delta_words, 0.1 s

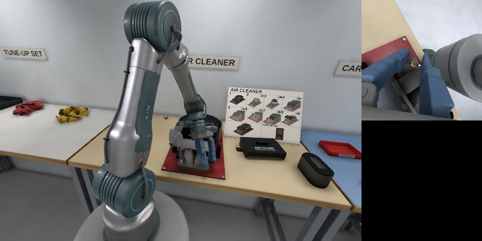R 114 468 546, 21 83 -52, -82 -14 -55, 29. Base. Camera 536, 1 45 89, 100 -2 0

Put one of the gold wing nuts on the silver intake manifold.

R down 4 close 10 B500500500
